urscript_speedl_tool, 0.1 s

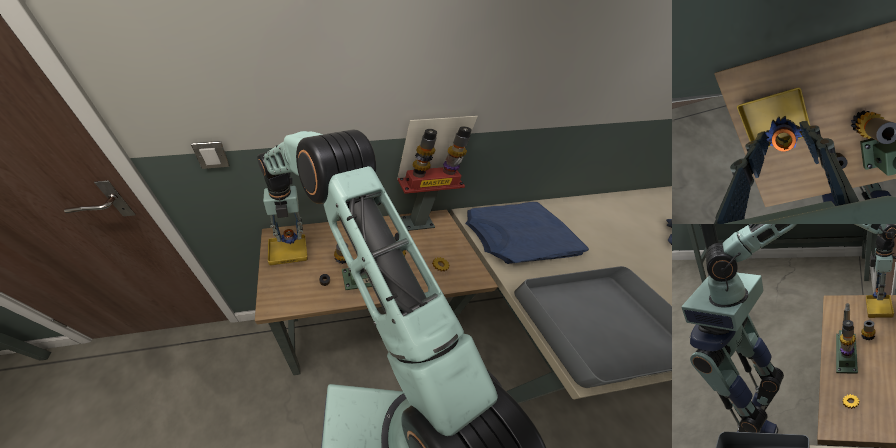R -162 646 570, 1 100 -1, 99 0 15, 56. Base. Camera 750, 0 72 69, 100 0 0

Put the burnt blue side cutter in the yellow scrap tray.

speedl(in_tool([-0.001, -0.029, 0.102, 0.00, 0.00, 0.00]), a=5)
rq_move(169)
set_base([0.000, 0.000, 0.00])
